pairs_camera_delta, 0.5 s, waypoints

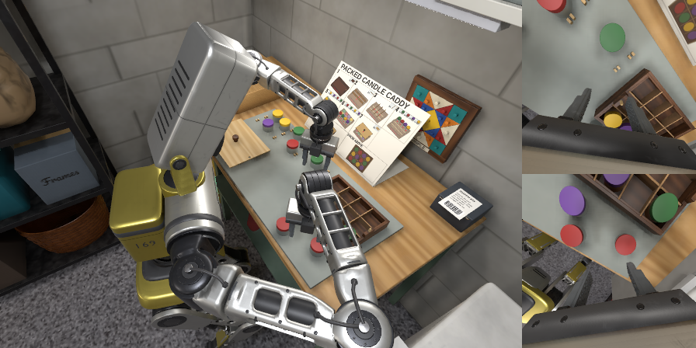R 120 164 783, 1 68 74, 97 17 -16, 62. L 184 -33 978, 1 67 74, 90 31 -30, 62. Base. Camera 818, -1 -67 -74

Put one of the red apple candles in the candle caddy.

R: position x=-50 y=-35 z=+81 rotation rx=+0.2 ry=-0.1 rz=+0.1 | L: position x=-52 y=-108 z=+114 rotation rx=+0.3 ry=+7.4 rz=+8.8 | base forward=+0 left=+0 turn_left=+0.0
